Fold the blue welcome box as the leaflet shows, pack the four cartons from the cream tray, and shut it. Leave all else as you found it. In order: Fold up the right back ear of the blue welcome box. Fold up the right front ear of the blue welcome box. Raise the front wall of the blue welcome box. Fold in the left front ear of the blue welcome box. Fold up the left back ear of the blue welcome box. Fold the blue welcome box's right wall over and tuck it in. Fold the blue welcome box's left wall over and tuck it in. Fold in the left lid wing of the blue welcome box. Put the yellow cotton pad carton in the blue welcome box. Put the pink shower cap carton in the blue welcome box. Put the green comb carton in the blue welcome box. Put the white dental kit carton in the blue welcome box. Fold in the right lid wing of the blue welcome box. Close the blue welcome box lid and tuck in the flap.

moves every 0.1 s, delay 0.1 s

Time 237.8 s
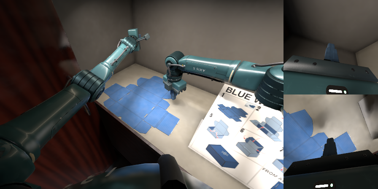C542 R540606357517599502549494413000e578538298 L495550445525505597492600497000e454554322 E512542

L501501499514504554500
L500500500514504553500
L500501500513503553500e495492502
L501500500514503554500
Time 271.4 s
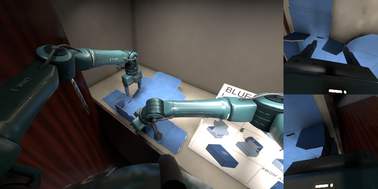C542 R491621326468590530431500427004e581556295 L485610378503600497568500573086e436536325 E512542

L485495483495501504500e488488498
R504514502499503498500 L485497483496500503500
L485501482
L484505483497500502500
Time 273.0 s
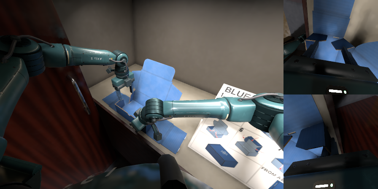C542 R491621327469590530431501427004e581556296 L476607367503600494567503574066e422531322 E512542

R503514502498501499500 L492514499491496509500
R503514502498500499500 L492514499494496507500
L490517497496495505500
R503514501498500499500 L489518496498495503500
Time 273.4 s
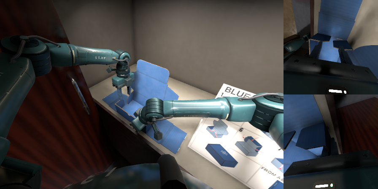C542 R491621327468590530433501426004e581556296 L474608365497599488563511577054e424531323 E512542

R502513501498500499500 L490519497499496502500
R502513501498500500500 L491518498500496501500
L492517499500496501500
L492517499499497502500
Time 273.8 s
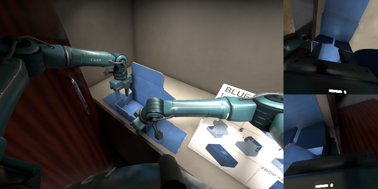C542 R491621327468590529435501424003e581556296 L472609363500600491560507580054e419531321 E512542

L492518499
hold
L492518499498499503500
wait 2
R502508501498501500513 L494517499
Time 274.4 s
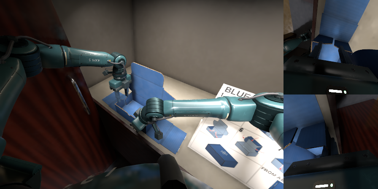C542 R491621327468590529435501424003e581556296 L472609364500600492560507580054e419531321 E512542

R502503500 L496517499
R500499502499501500500
R500493501
R506478495
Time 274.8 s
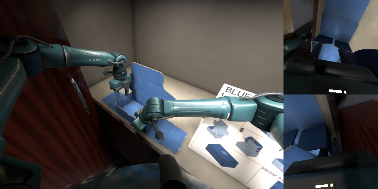C542 R492621326469591528434501425016e581555296 L472609363499600491560507580054e419531321 E512542

R514462489500499500500e518474497
R520462487500494498500
R522473488499489494500
R522486491499485492500
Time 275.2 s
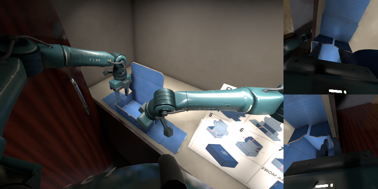C542 R500606321470592526440503420016e590545294 L472609363499600491560507580054e419531321 E512542

R520494494499482492500
R520499495500482491500
R520500495500482491500
R519500496500482491500
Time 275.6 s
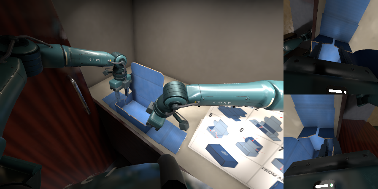C542 R508604318476595520463510407016e594540291 L472609363499600491559507580054e419531321 E512542

R520500496499483491500
R520500496499483491500
R520500495500483491500
R520499496500482491500e507489495
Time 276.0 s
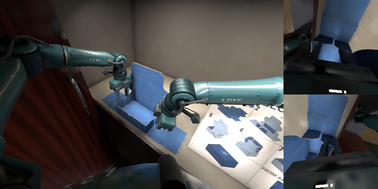C542 R517604315484598515489514401016e598537289 L472609363499600491559507580054e419531321 E512542

R520500496500482491500e506488495
R520501495499483491500
R521503493499483491500
R523507491498483490500
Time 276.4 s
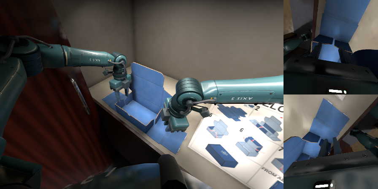C542 R526604312493599512517513402016e601533287 L472609363499600491559507580054e419531321 E512542

R524512489497484490500
R526519484495484489500
R528525480494485489500
R529529477493485488500
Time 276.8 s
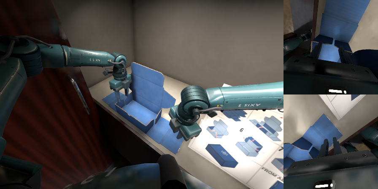C542 R537611305506600507541503409016e604534285 L472609363499600491559507580054e419531321 E512542

R528527479494486489500
R517517487496492493500
hold
hold
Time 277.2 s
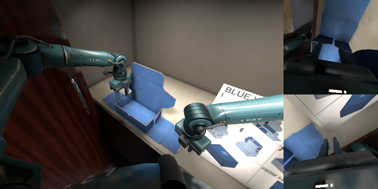C542 R545618298516599503552494415016e605536284 L472609363499600491559507580054e419531321 E512542

hold
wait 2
R500500502
R499499502
hold
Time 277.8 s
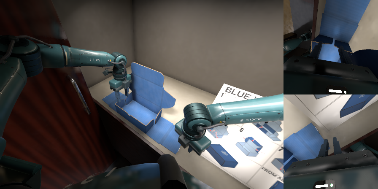C542 R545618298516599502552494415016e605536284 L472609363499600491559507580054e419531321 E512542

hold
hold
R502511503e499502501
R504519505499499500500
R503521505
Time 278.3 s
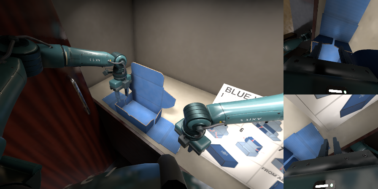C542 R545620298516599502552494415016e604537284 L472609363499600491559507580054e419531321 E512542

R502517504
R501514502
R500511502
R499506502
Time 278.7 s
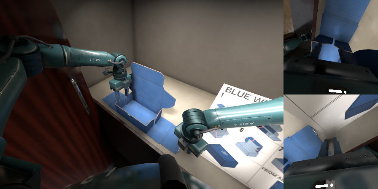C542 R546627299516599502553493415016e604540285 L472609363499600491559507580054e419531321 E512542

hold
hold
R498504504
R496503506
R493502508
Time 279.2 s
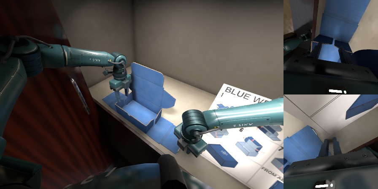C542 R546627300516599502553493415014e603540285 L472609364499600491559507580054e419531321 E512542

R492502509
R494498506
R496494505
R495488505
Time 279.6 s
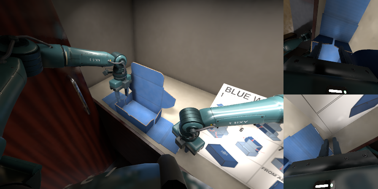C542 R544626301517599501552492415015e602540286 L472609363499600491559507580054e419531321 E512542

R494485506
R493482508502498502500
R491481511503496503500
R488481514504495504500
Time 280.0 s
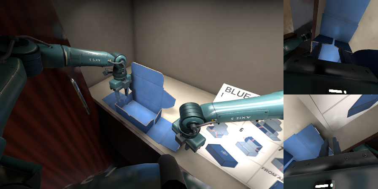C542 R543619302516599503554493416014e602536286 L472609363499600491559507580054e419531321 E512542

R485484518505494506500
R483493522506494507500
R481502525506494507500
R481509526506494506500 L498517498
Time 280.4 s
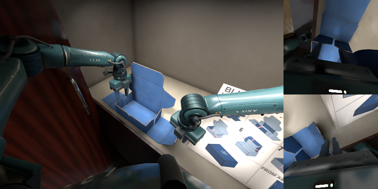C542 R538613308509599510561502421013e602535286 L471609364499600492559507581055e419531322 E512542

R483511522505494504500
R489506513
R496502506501499501500
hold
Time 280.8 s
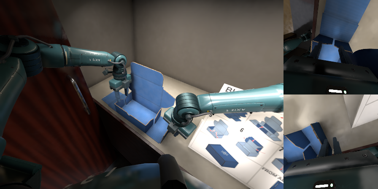C542 R532616314503599516566510425016e600537288 L472609364499600492559507581054e419530321 E512542

hold
R495492506504497500540e498492501
R491483510509495500540e495487502
R488480514512493500540
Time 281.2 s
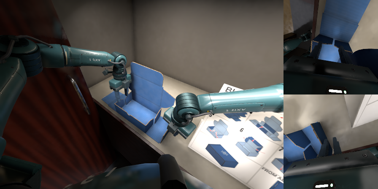C542 R531614315502598519568513428023e599534288 L471609364499600492559507581055e419530321 E512542

R488483515513493500540
R488486517513493500533
R488490518512493499500
R489495520510493498500
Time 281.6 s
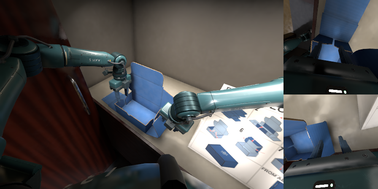C542 R526607320499593537575525438059e597531289 L471609364499600492559507581054e419531321 E512542

R489499521509494498500
R488503522508495498500
R487505522508495497500
R486507522506497496500
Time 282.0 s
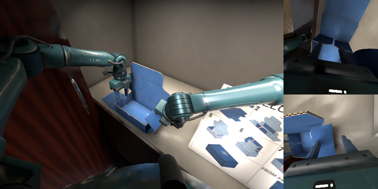C542 R521606328498587549580531449070e592532292 L471609364499600492559507581054e419531321 E512542

R487508520505499496500
R492506512
R497503506
hold
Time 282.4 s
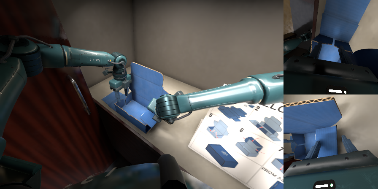C542 R517608334501584555583530453070e586533295 L472609364499600491559507581054e420531321 E512542

hold
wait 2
R497502503500500499460
R495502505
R493502506500500499500
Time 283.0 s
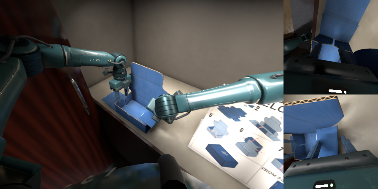C542 R516608335501583555583530453057e585534296 L471609364499600491559507581054e419531321 E512542

R494502506501500499500
R495502505
R497503503499500499500
R499508503497503494500
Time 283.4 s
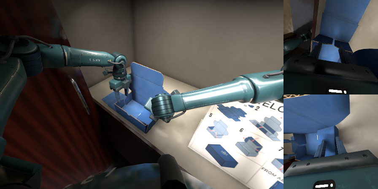C542 R515608336503583556583529452032e582534297 L471609364499600492559507581055e419531321 E512542

R499514504495506489500
R500518504494508487500
R501519504493509486500
R502520503493508487500
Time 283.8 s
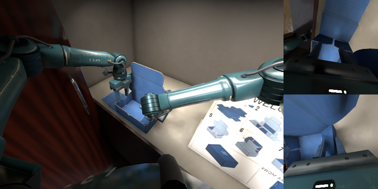C542 R514614337523585548581511442030e570536300 L472609364499600492559507581055e419531321 E512542

R503521501493507490500
R504520499495505494500
R505518498
R506519498
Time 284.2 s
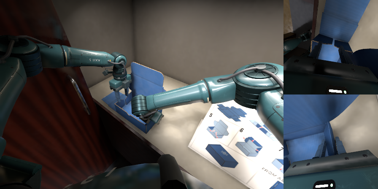C542 R515620337533584542577501437031e564540302 L472609364500600492559507581055e419531321 E512542

R507518498
R505513498
hold
hold
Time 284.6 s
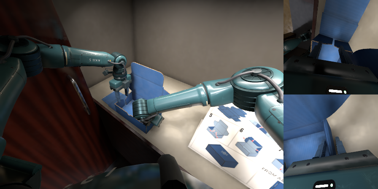C542 R516623336533585541577501436031e564542302 L472609364500600492559507581055e419531321 E512542

hold
hold
R506507498498501497476
R507506497496502495500
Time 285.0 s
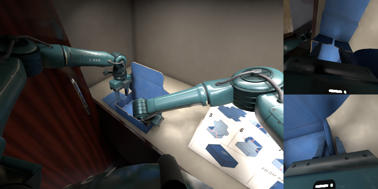C542 R516623336534585540576500436029e564542302 L472609364500600492559507581055e419531321 E512542

R507505497
R506504498499501497500
hold
hold
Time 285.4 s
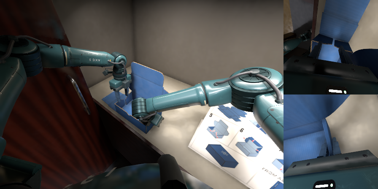C542 R516623335535585538576498435012e563542301 L472609364500600492559507580055e419531321 E512542

hold
hold
R506507500499502496506
R506510500
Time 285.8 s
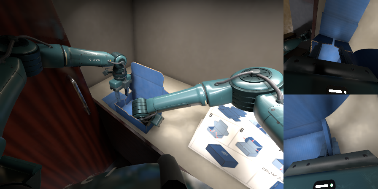C542 R516623335535586538577498436011e563542302 L472609364500600492559507581055e419531321 E512542

R506513500
R506517500
R505520501
R505522501
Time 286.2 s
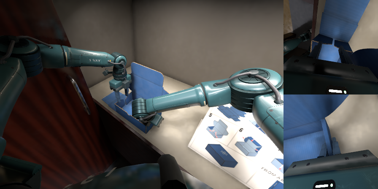C542 R516624336535586538576497435012e563543302 L472610364500600492559506581055e419531322 E512542

hold
R506520501500501496506
hold
hold
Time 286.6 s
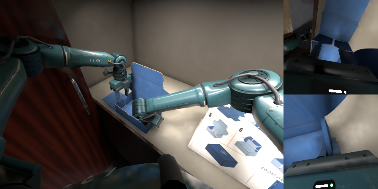C542 R516624336534586537576497435012e563543302 L472609364500600492559506581055e419531322 E512542

hold
R506519502501501495506
hold
hold
R506520502501501495509
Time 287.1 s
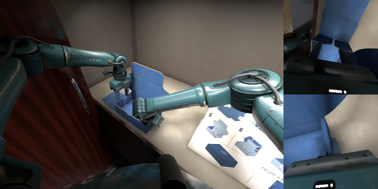C542 R516624336534586537576497435011e563543302 L472609364499600492559506581055e419531322 E512542

R506521502
R506521502
hold
R506521502502501495500
